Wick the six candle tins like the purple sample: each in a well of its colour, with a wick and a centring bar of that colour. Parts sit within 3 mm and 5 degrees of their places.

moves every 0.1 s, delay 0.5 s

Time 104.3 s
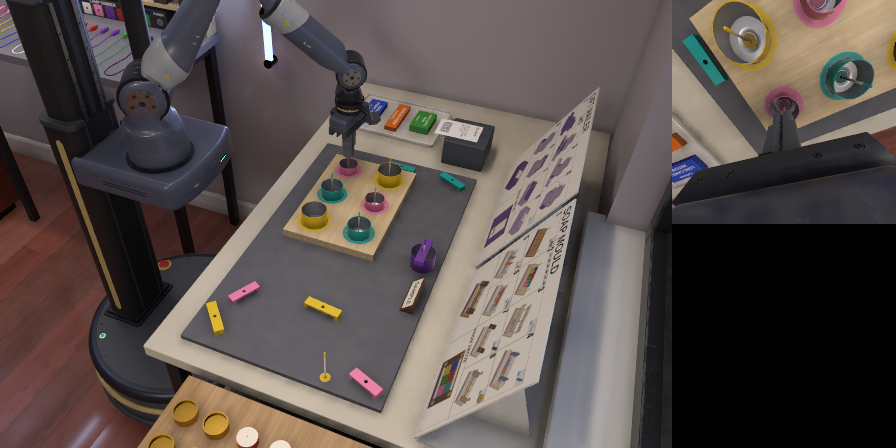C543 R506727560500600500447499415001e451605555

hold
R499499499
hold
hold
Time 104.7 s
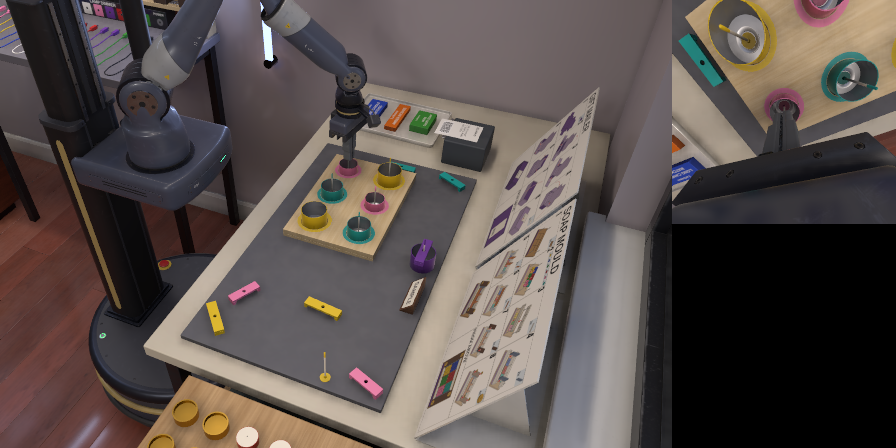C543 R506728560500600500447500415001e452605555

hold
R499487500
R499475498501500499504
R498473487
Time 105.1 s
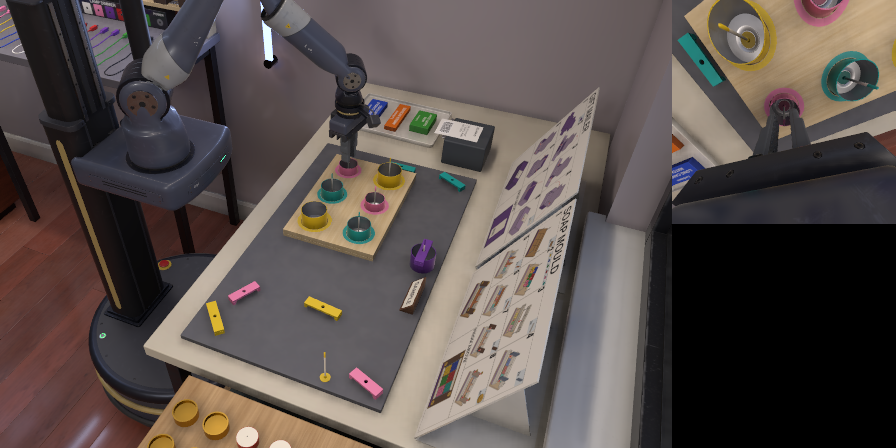C543 R506728560500600499447499415018e452605555

R497479475500500500500
R496484461499499500500
R495488450499499499500
R494491445499499499500
R494493445499499499500
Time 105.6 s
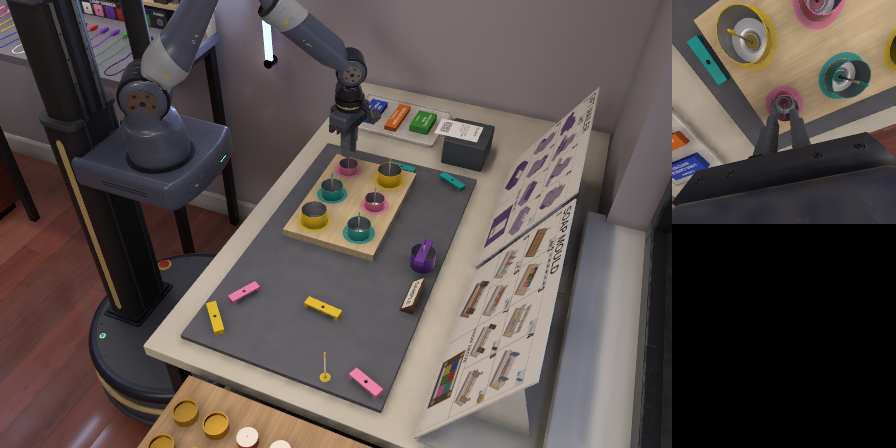C543 R506722559501600500447501415022e447601553

R494495445499499499500
R494496445499499499500
R495497445499499499500
R495497445499499499500
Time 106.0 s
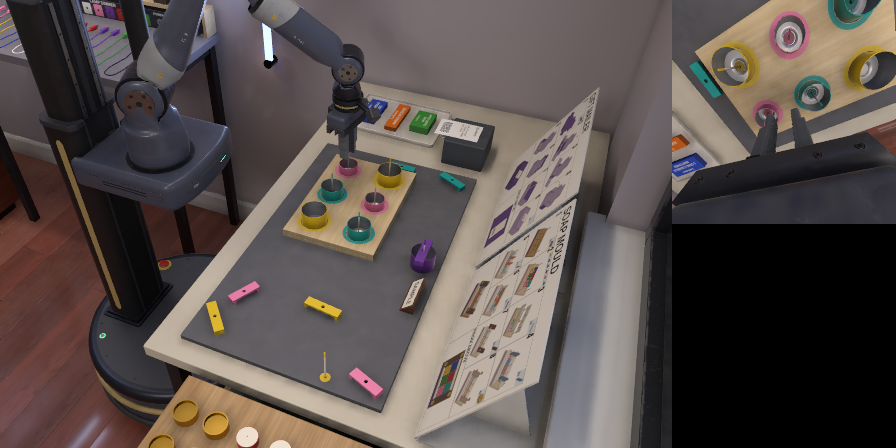C543 R505715541501600500447500415022e442598544

R494498445499499499500
R494498445498500499500
R494498444498500498500
R494499446499499498500
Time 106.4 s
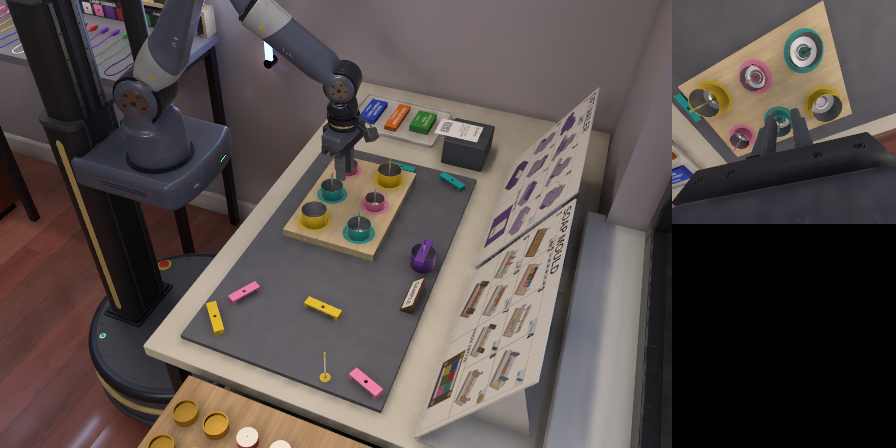C543 R503714520502600499449500414022e441598537

R494499446499499499500
R494499445499499499500
R494500445499499499500
R494500446499499499500
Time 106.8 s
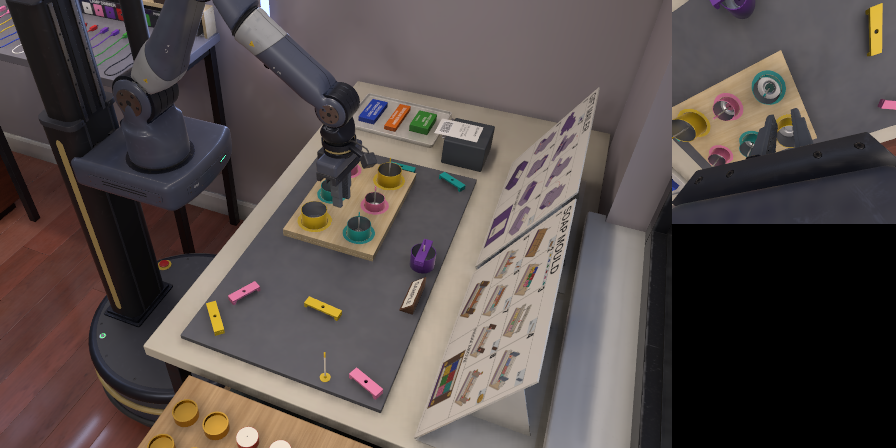C543 R501713496504600498450500414022e440600526

R495500445498499499500
R495501446
R494502446499499499500
R494502446499499498500
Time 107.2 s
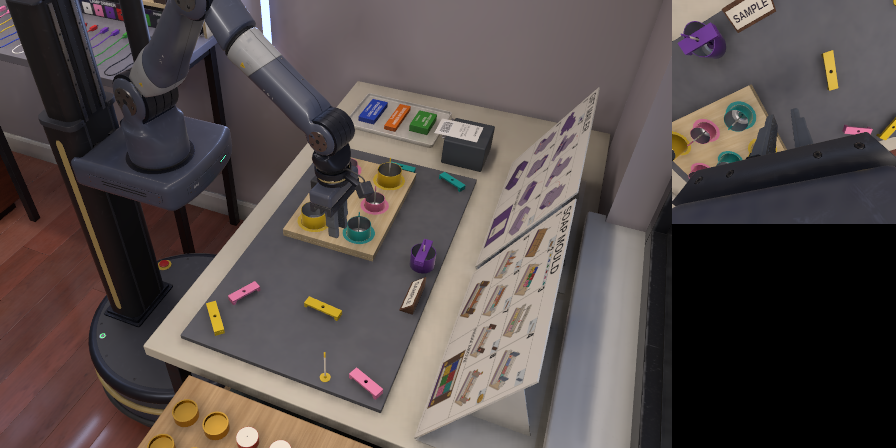C543 R499713469507600497451501413022e440607511

R494503446
R494505446499500499500
R494508448499499499500
R495510454498499499500
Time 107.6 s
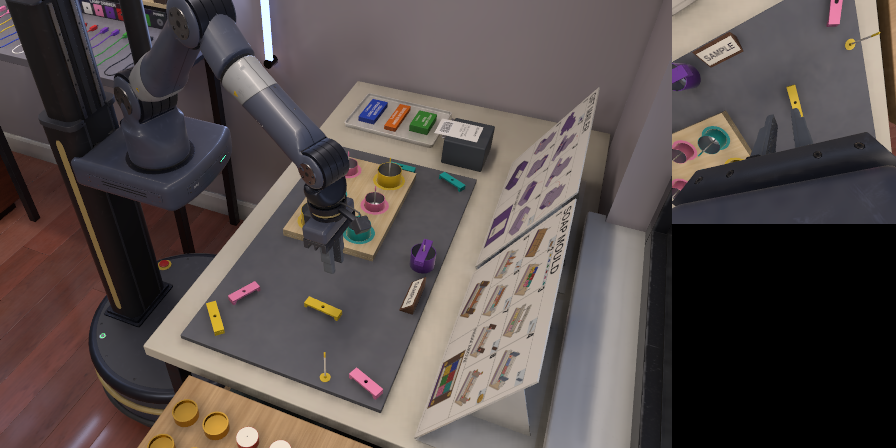C543 R497713445507600496452500412022e441616499

R497512467
R498512480499500499500
R499507491
hold
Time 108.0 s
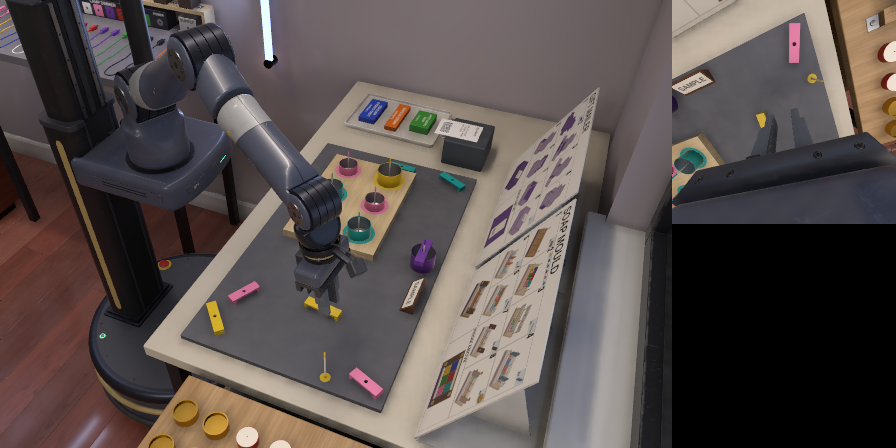C543 R495715421509599496453501412022e441631485

hold
hold
hold
hold
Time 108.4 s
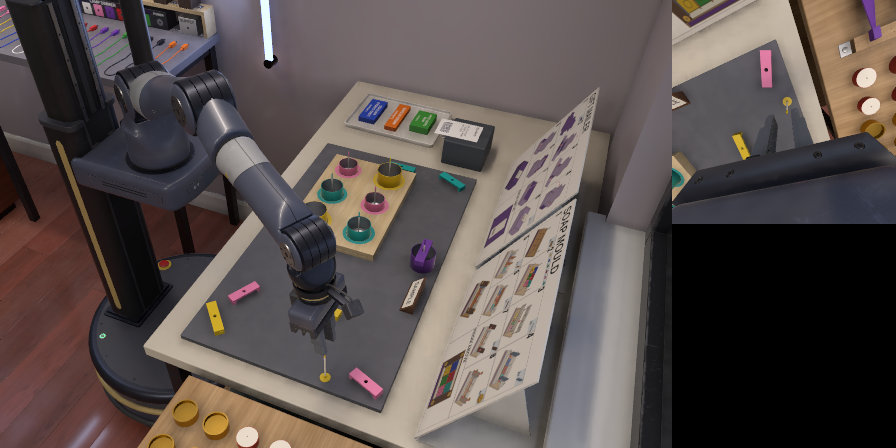C543 R494721408510599495454500411022e441643479

hold
R500498502
hold
R499499502
hold
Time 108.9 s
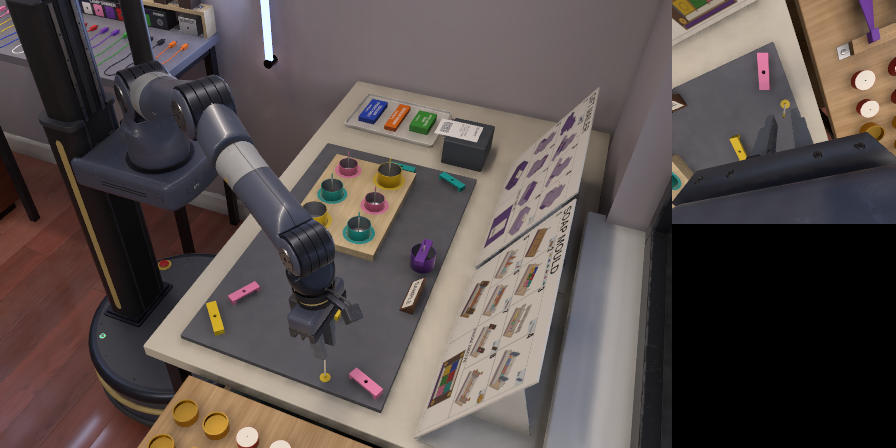C543 R494721408511599494454500411022e441643479

hold
R499505502
R499511503
R499514502
R499513501
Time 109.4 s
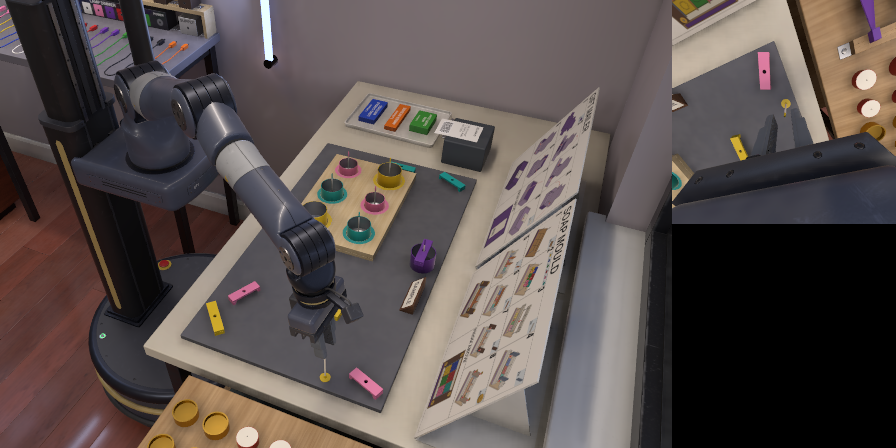C543 R494721408511599494454500411022e441642479

R499509501
R499505501
R499502501
hold
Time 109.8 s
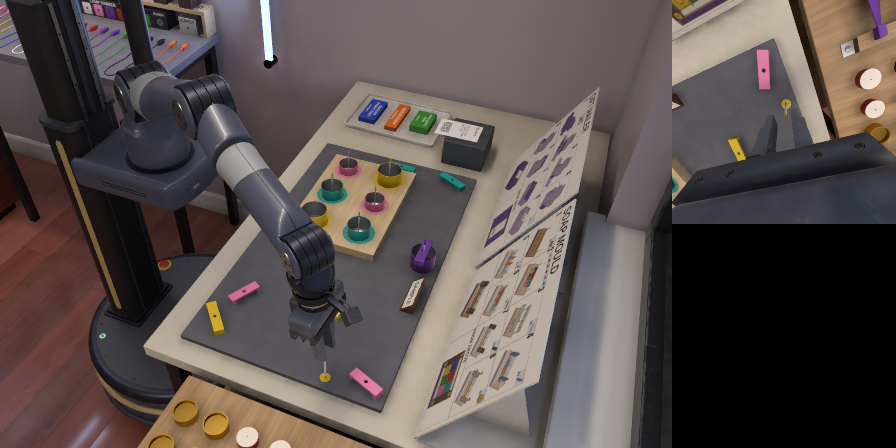C543 R494724409511599495454500411022e442642479

hold
R499499501500500500477
hold
hold
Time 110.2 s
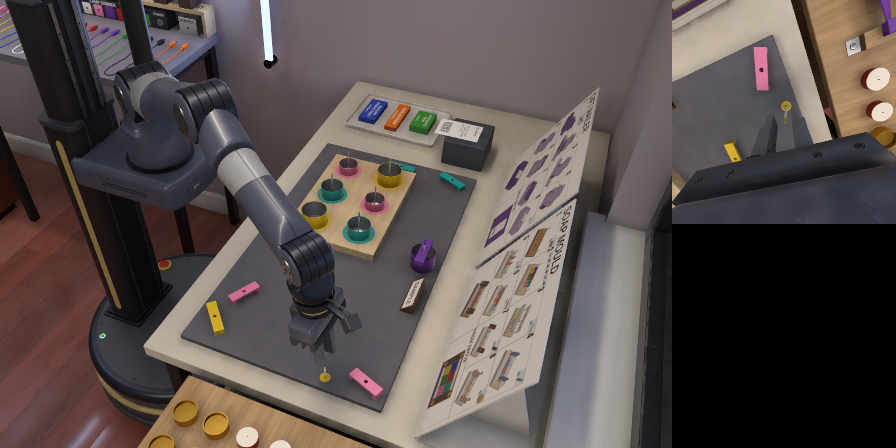C543 R494728409511599494454500411022e442644479

hold
hold
hold
hold
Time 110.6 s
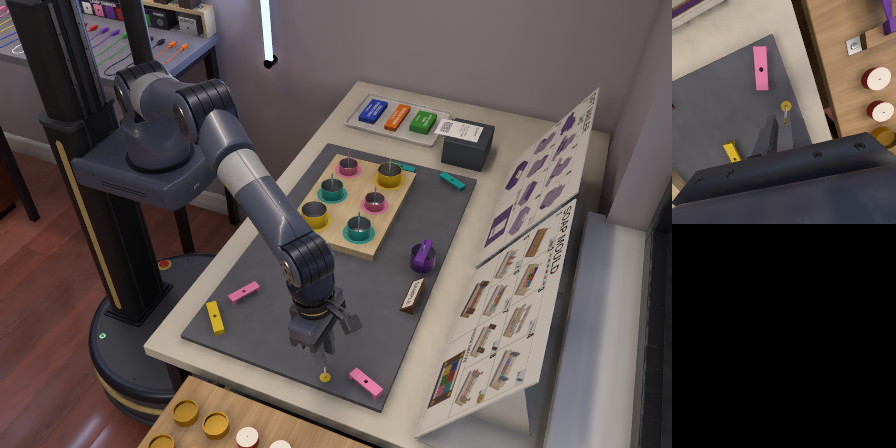C543 R494728409511599495454500411011e442644479

hold
R499488503
R499478507
R498475520
R497478534
R497480544
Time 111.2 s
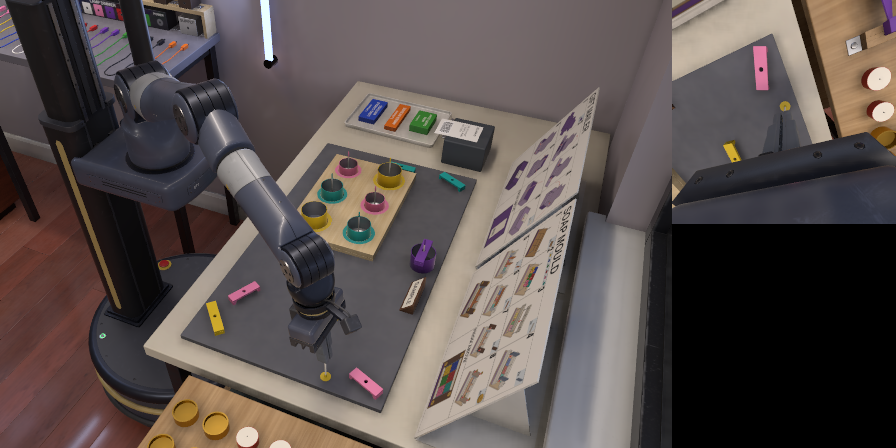C543 R494728409511599495454500411001e442644479

R496484551
R496487554
R495489554
R495490554
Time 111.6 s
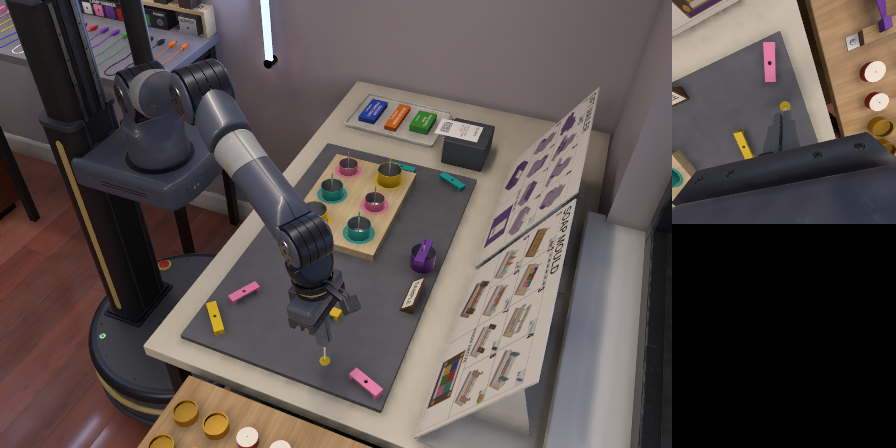C543 R493719417511599494454500411001e440631485

R495491554
R495492555
R495493555
R496493555
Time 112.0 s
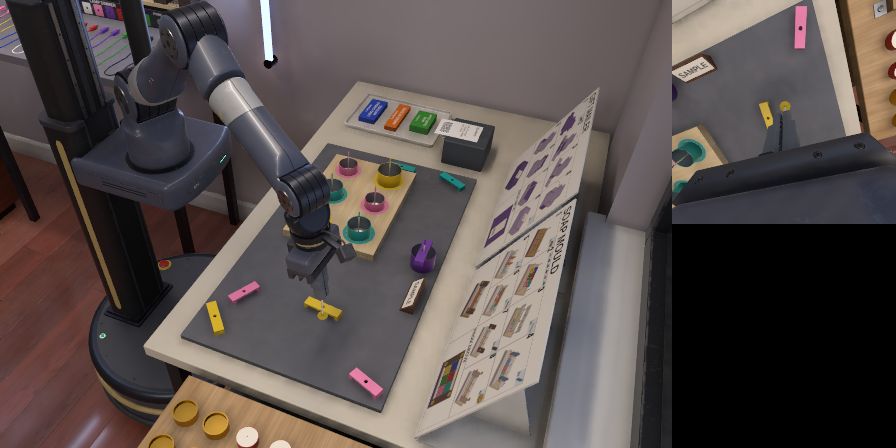C543 R492713439511599494454500411001e437613499

R496494554
R496495554
R496496554
R495498555
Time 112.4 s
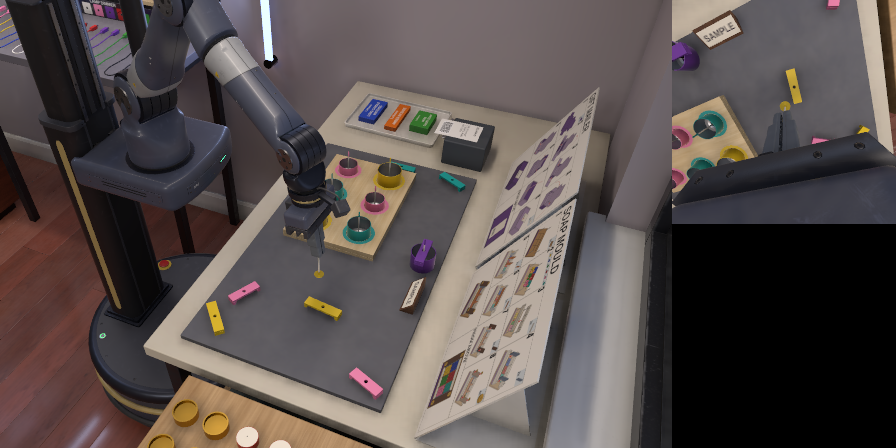C543 R489710463511599494454500411001e433601513

R496501553
R496505549
R496508542
R498512528
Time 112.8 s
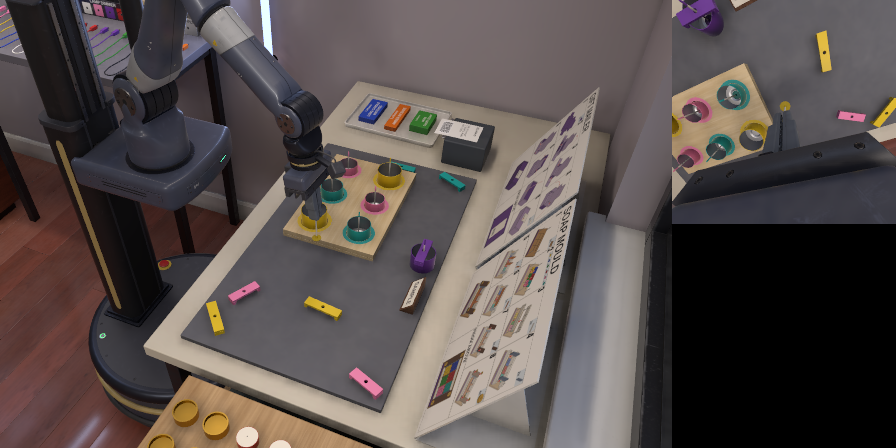C543 R488708487511599494454499411001e428594526

R499514513
R499510504
hold
hold
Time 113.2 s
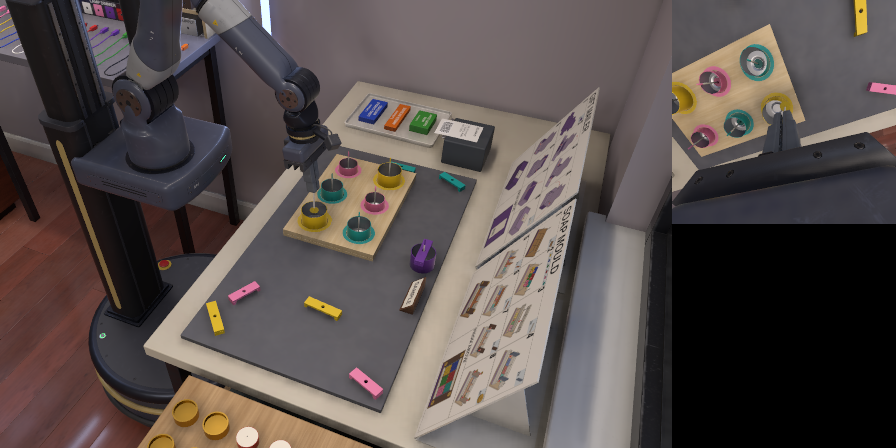C543 R486710508511599494454499411001e426591535

hold
hold
hold
R500500499
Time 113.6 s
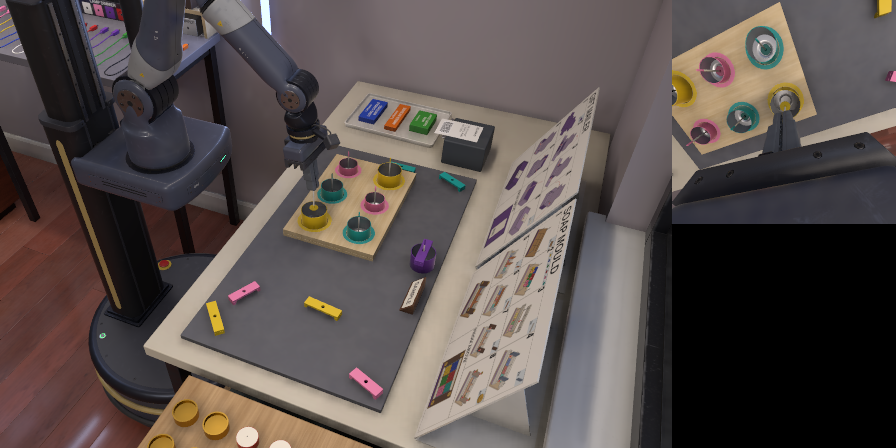C543 R486714512511599494454500411001e428592535

hold
R499500499
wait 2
R500507500
R500515500
R500521500
R499521500
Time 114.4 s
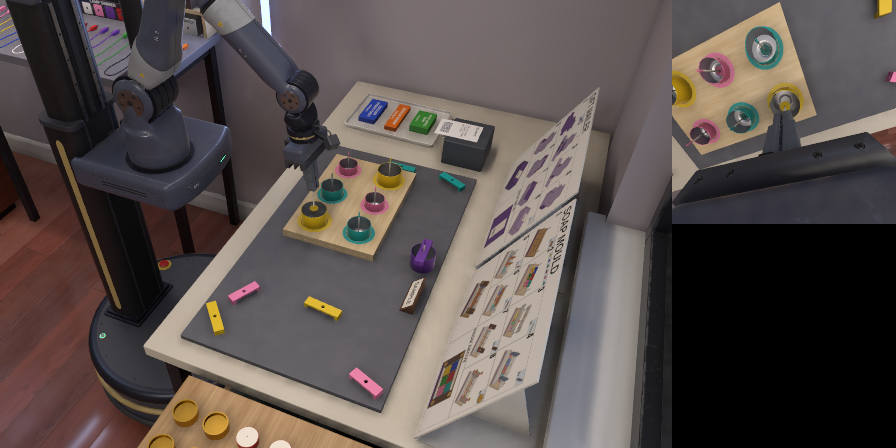C543 R486714512511599494454500411001e428592535

R499516500
R499509500
R499504500
R499502500
hold
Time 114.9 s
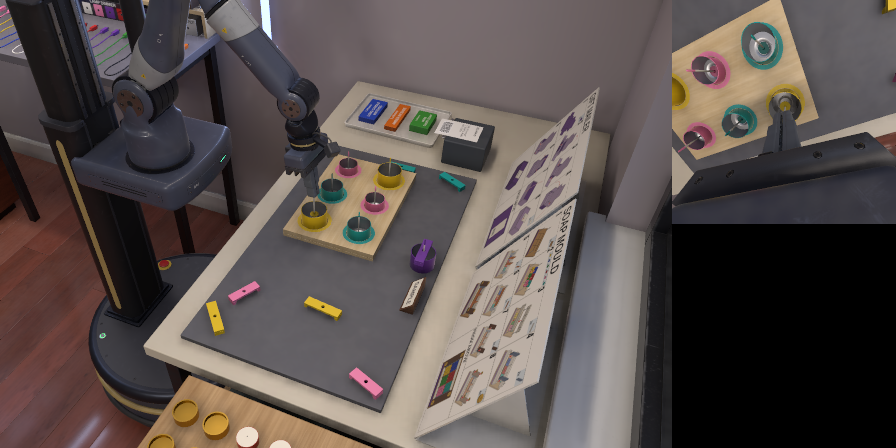C543 R486721512510599494454500411001e434595533

R500500500500500500517
hold
hold
hold
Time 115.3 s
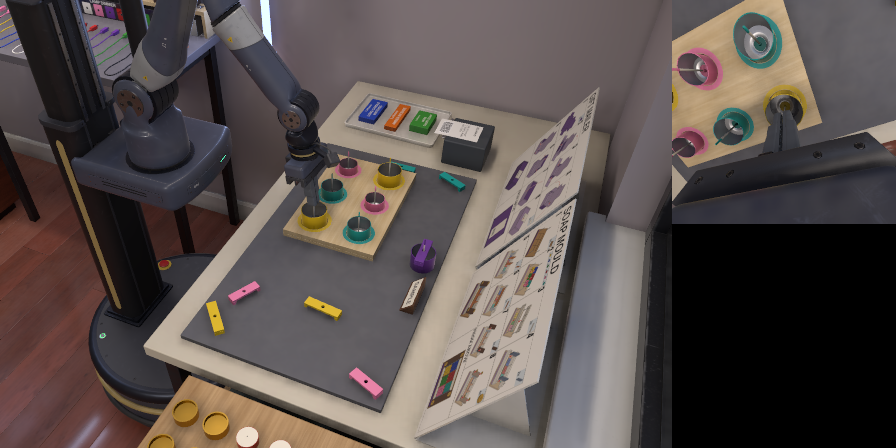C543 R486725512511599494454500411001e436596532

hold
hold
R499486500
R498474498500500500540
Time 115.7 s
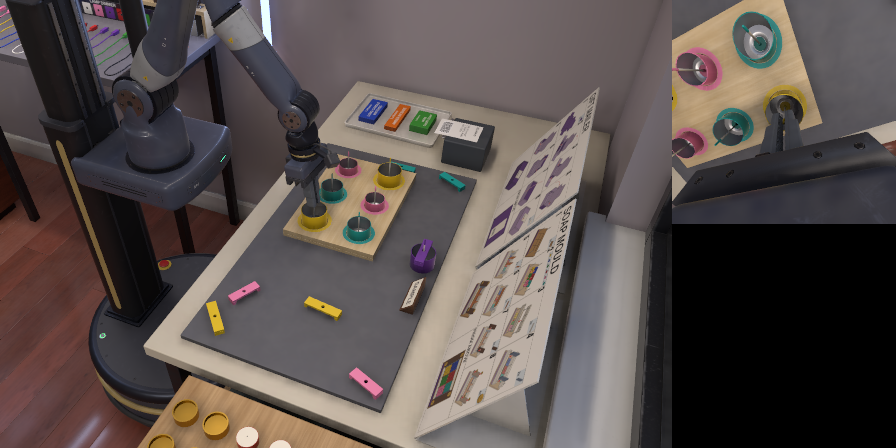C543 R486726512510599494454500411016e436597532

R493473490500502500540
R487480481501504501540
R478491469501507502540
R472501459501509502539
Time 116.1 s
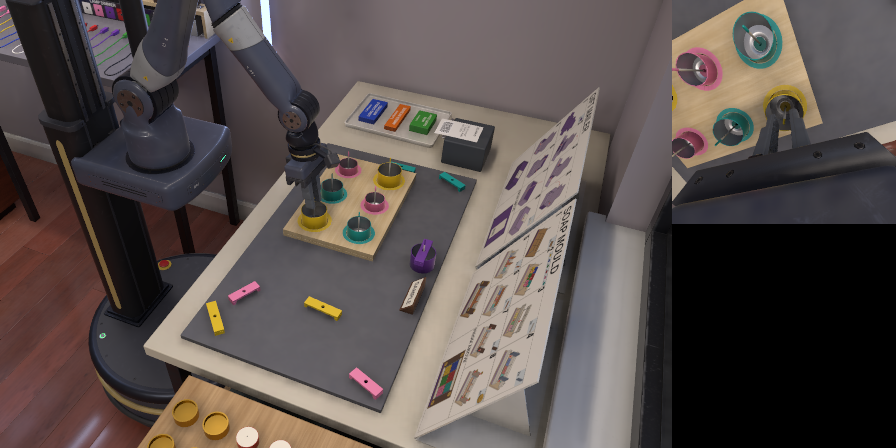C543 R486725512510599494454500411018e436597532

R469508455502510502500
R469511455502511503500
R469514454502511503500
R470515455501510503500
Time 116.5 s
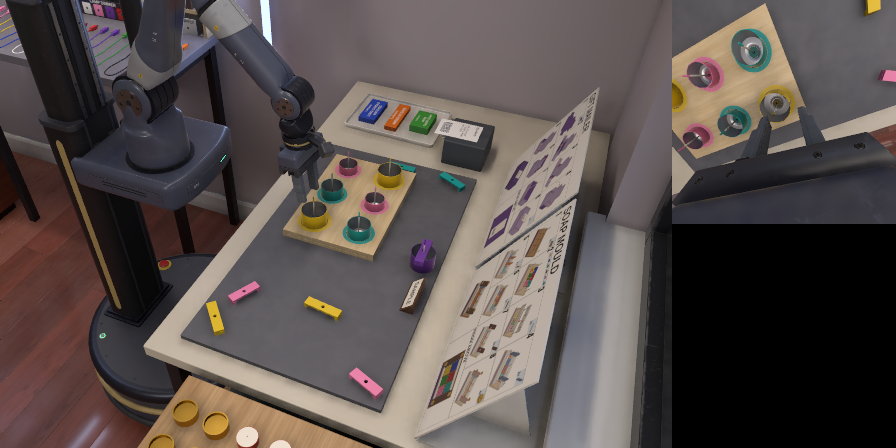C543 R481715504509599495449500414050e427592532

R470517456501510502500
R471519458501509502500
R473523460501509502500
R477525465501508502500
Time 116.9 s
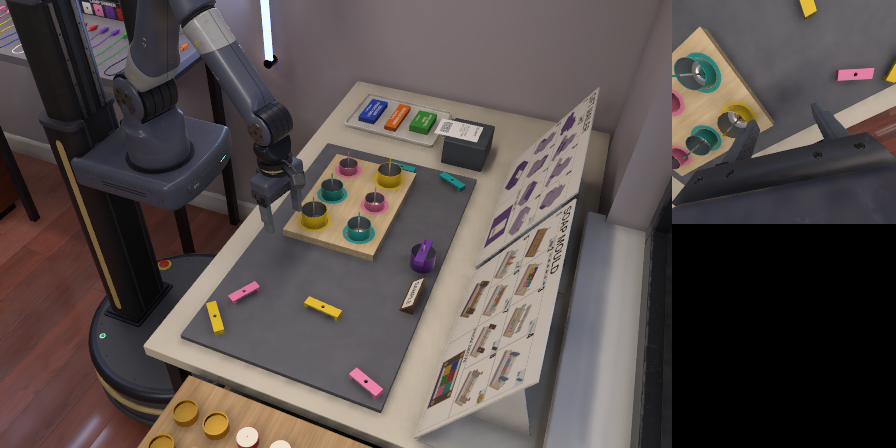C543 R469719486505600497437501422080e425593524

R484524477501505501500
R491520488500503501500
R496511496
hold
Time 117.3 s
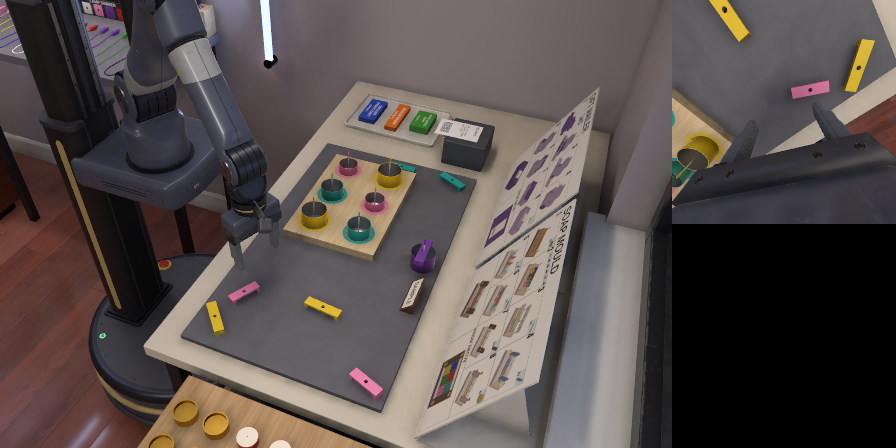C543 R455728465502600499426501433080e425601506

hold
hold
hold
R500500500
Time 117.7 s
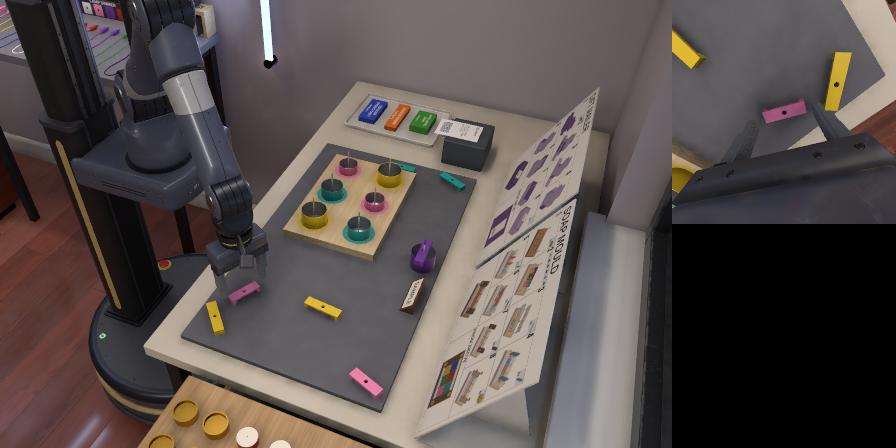C543 R451737458500600500422500437080e426607498

R500503500
R500507501
R500510501
R500511501
R500509500
R499506500
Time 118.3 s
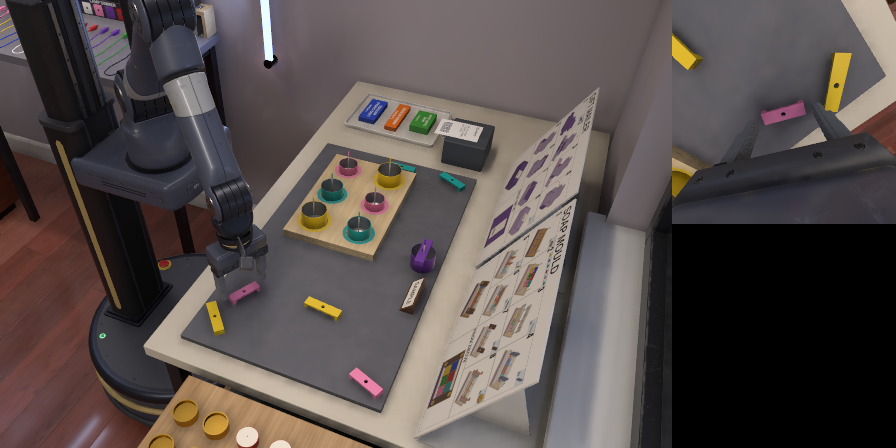C543 R451737458500600500422500437080e426608497

R499504501
hold
hold
R500499500500500500481
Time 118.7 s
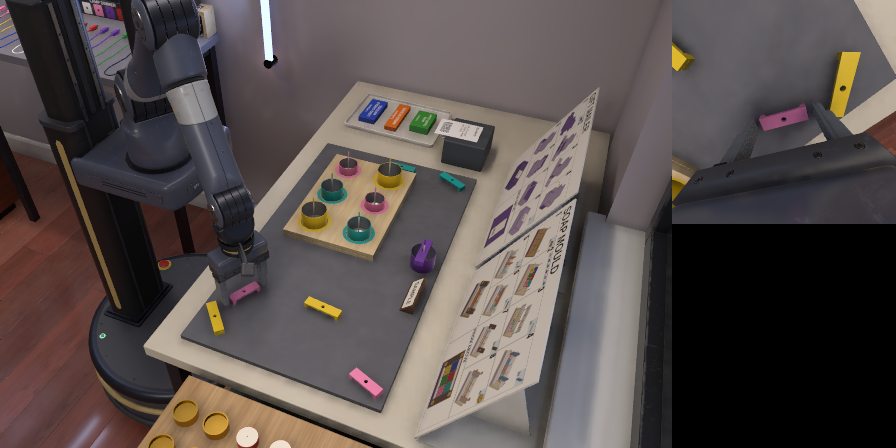C543 R451742458500600500422500437080e428610495

hold
hold
hold
hold
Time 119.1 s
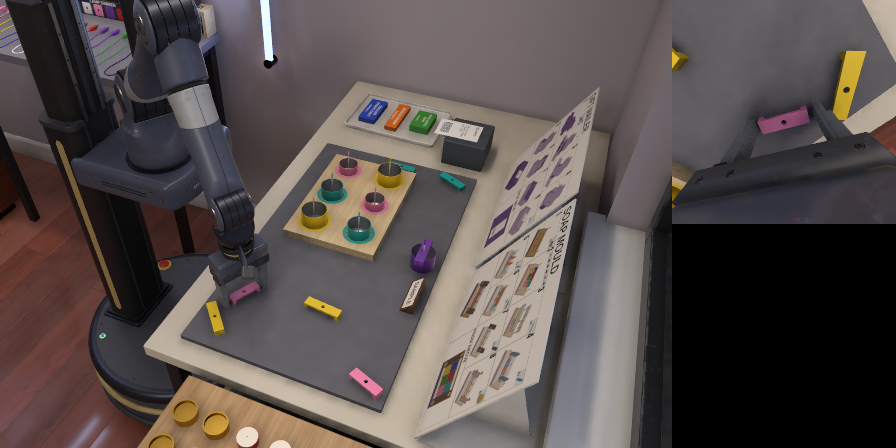C543 R451743459500600500422500437080e428611494

hold
hold
hold
hold
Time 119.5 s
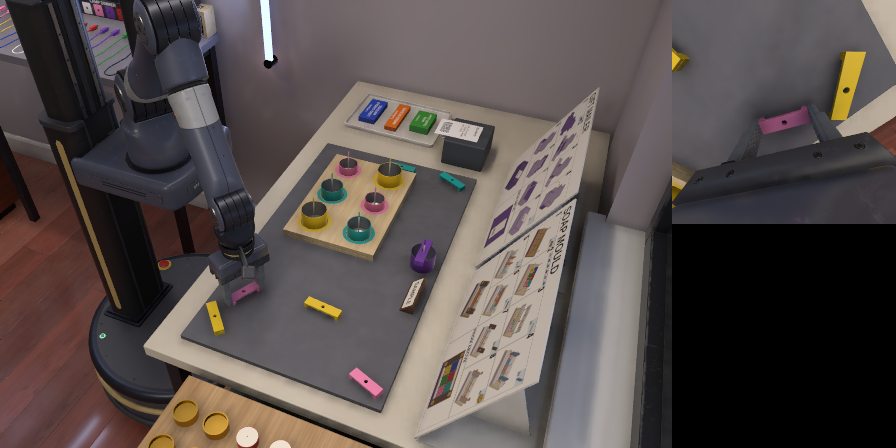C543 R451743458500600500422500437065e428611494

hold
R499499501
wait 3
R500487501
R501475503
R504469510500499500500
R509469517500497500500
R514472525500496500500
R518475533500495500500
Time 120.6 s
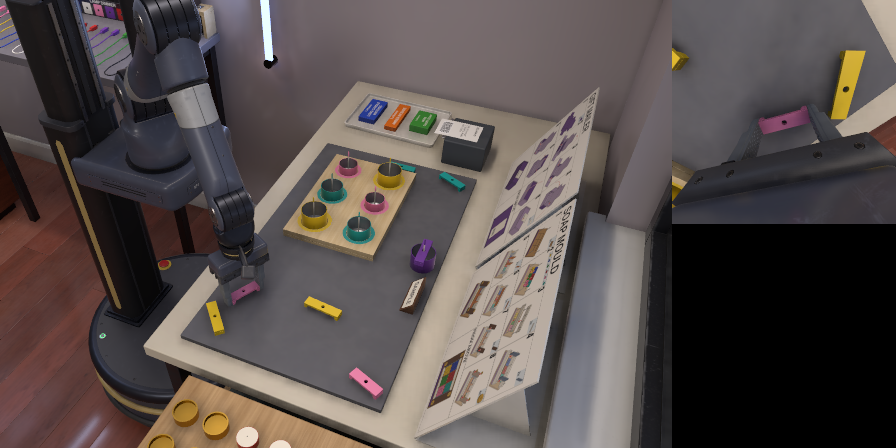C543 R451741459500600500422500437065e427609496

R521479540501494500500
R524482544501494499500
R525486545501494499500
R525488547500493500500
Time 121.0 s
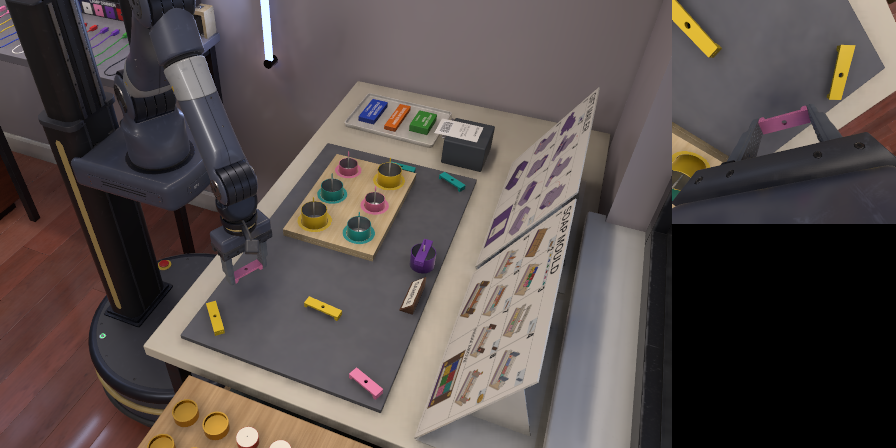C543 R455728465500600499424500435065e425601506

R526489547500493500500
R526491547501493500500
R526493546501494500500
R526494547501494499500
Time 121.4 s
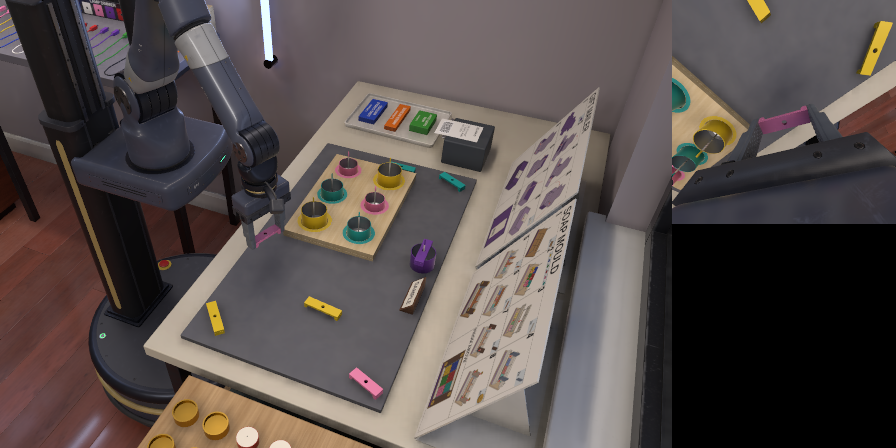C543 R465720484500600500431500428065e425595519

R527494548501493499500
R526495547500493500500
R526497547500493500500
R527497547501493499500
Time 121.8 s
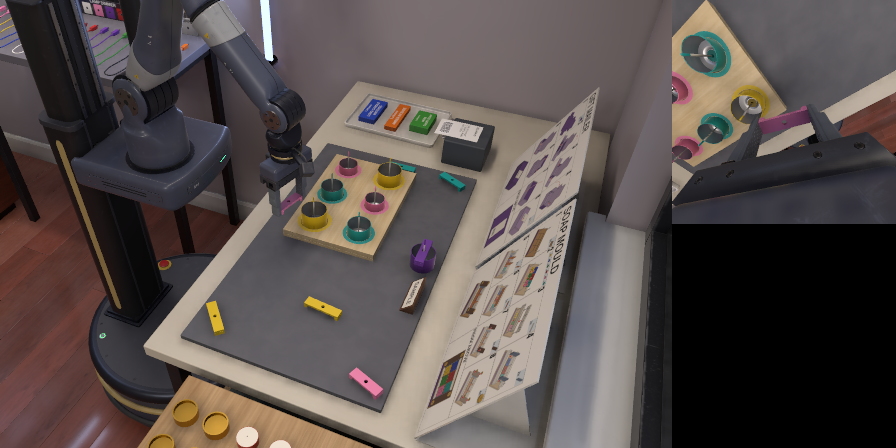C543 R476716504499600500438499421065e428593530

R527498546501493499500
R526500547501493500500
R526503547501493500500
R525506545501494500500
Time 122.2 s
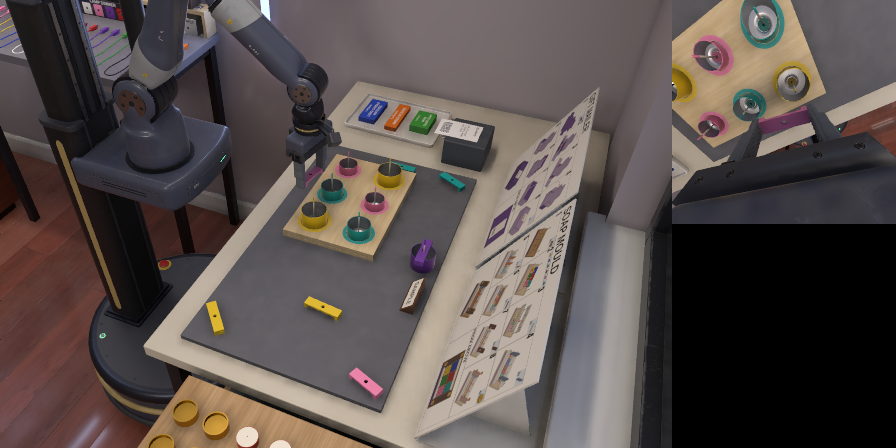C543 R486714523500600499446499416065e430592537

R520511537500495500500
R516515529500496499500
R510517517501497499500
R504517507
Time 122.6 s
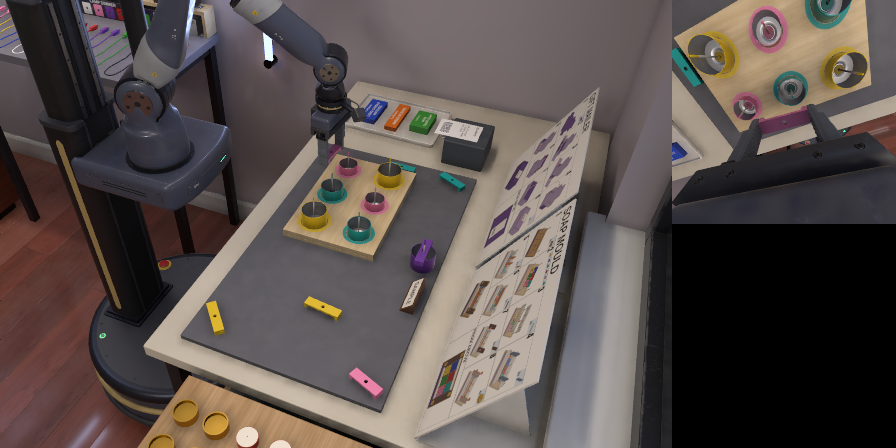C543 R499714546500600500456500410065e439596548

R500511501
hold
hold
hold
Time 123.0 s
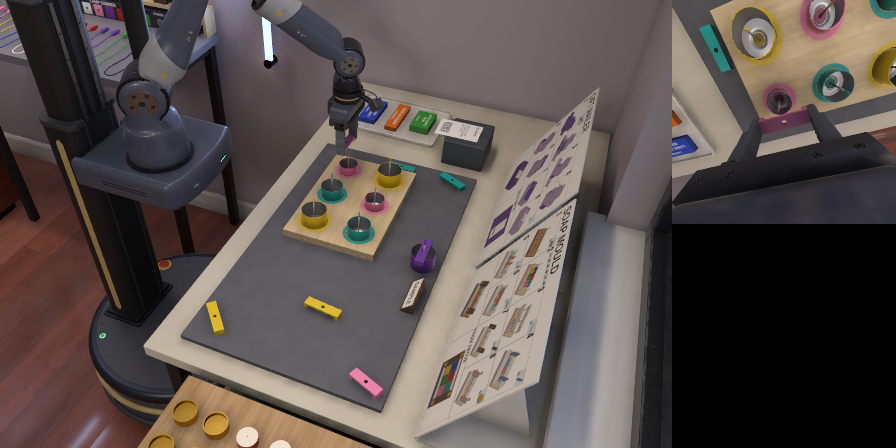C543 R506720560500600500462500408065e446601554

hold
hold
R499499499
R499499498
hold
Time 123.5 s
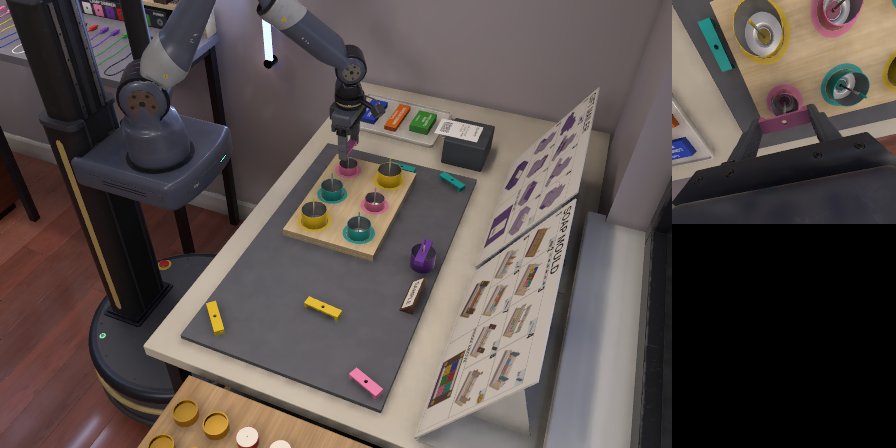C543 R506723560500600500462500407065e448603555

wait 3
R500501500
R500503500
R499504500
R499505500
R499505500
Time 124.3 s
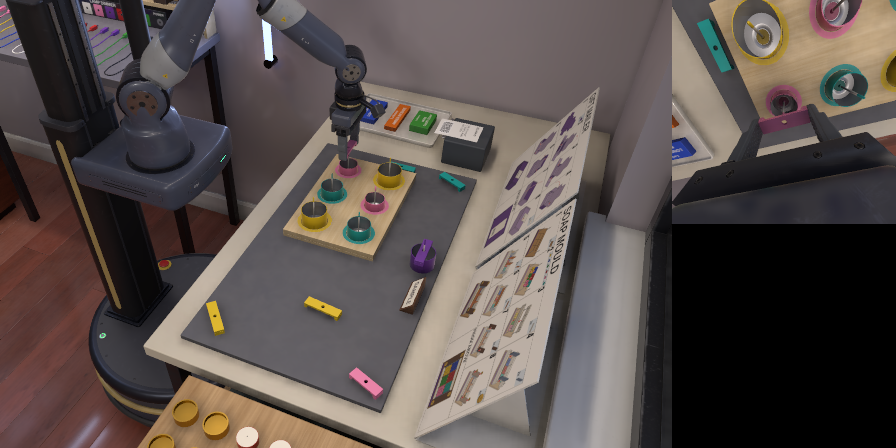C543 R506723560500600500462500407065e448603554

R499505499
R499505499
R499505499
R499505500
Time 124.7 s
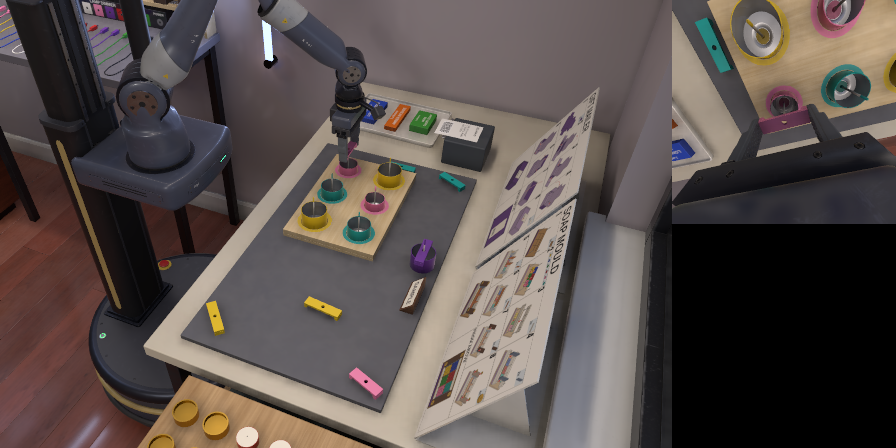C543 R506725560500600500462500407065e449604555

R499505500
R500504500
R500504499
R499505499
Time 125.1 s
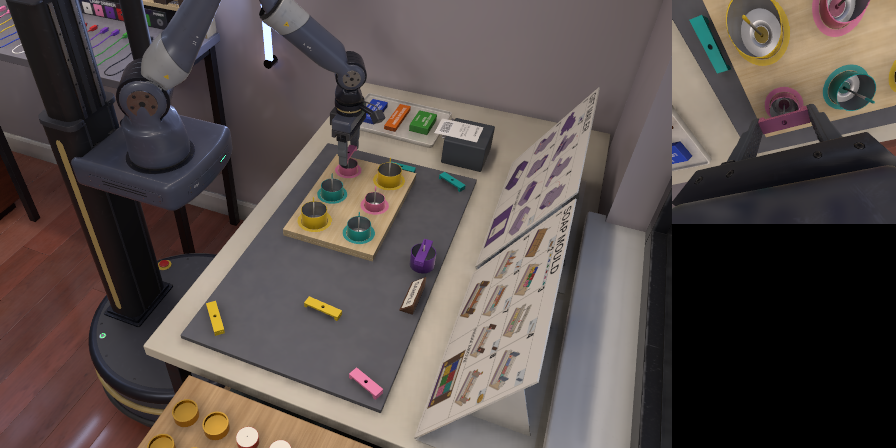C543 R506728560500600500462500407065e451605555

R499505499
R499505500
R499505500
R499505499
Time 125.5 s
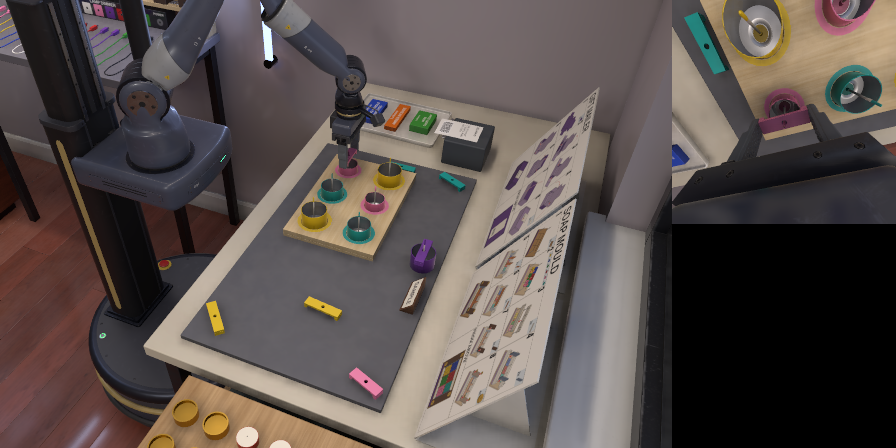C543 R507730560500600500462500407065e452606555

R499504499
R499502500
R499501500
hold
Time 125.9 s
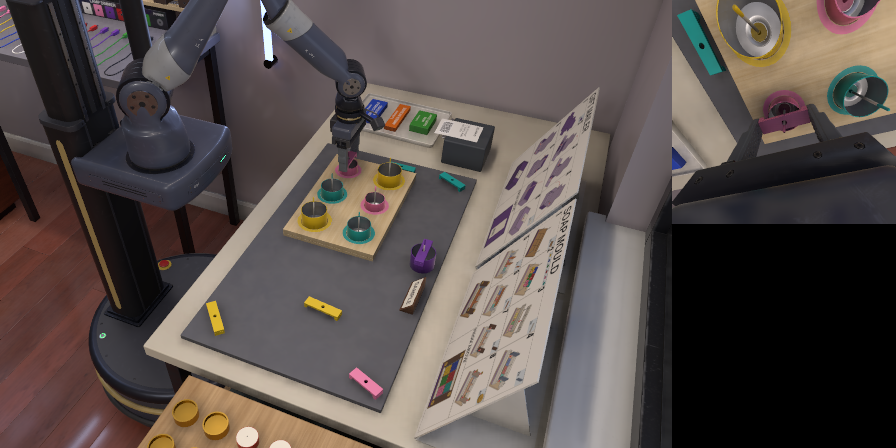C543 R506732560500600500462500407065e454607555

hold
hold
R499499499500500500511
hold
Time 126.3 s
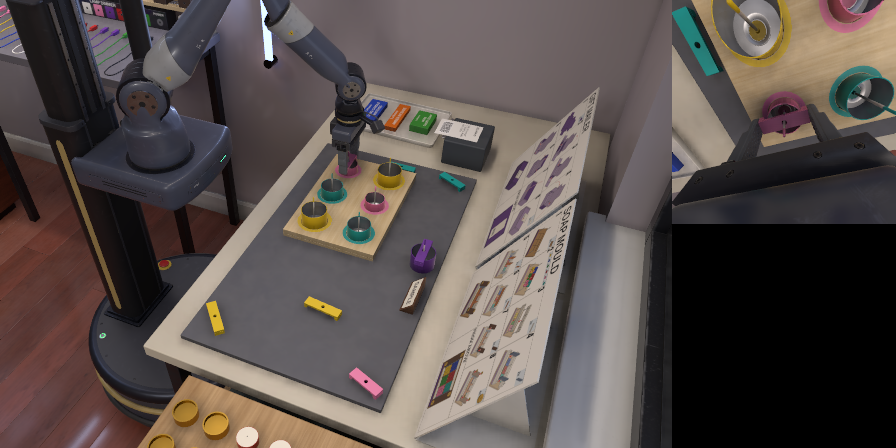C543 R506734560500600500462500407065e455608555

hold
hold
hold
hold
R499486500
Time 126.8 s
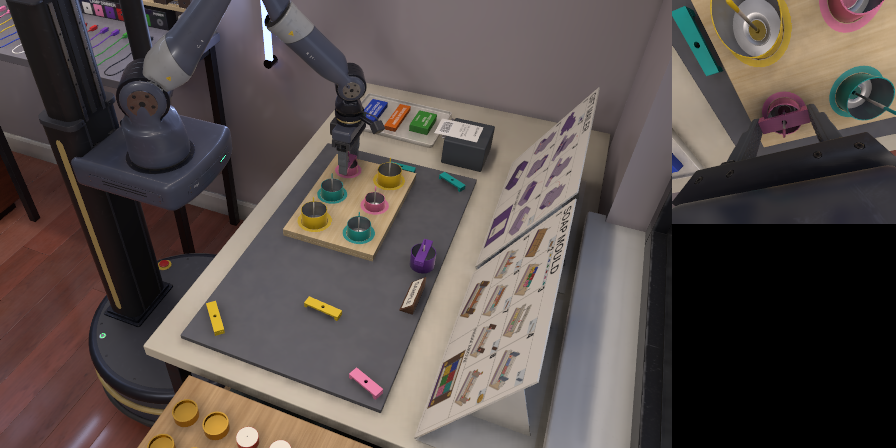C543 R506734560500600500462500407069e455608555

R499472500
R499466500
R500467500500498500510
R503473500500494500500
R507481500500490500500
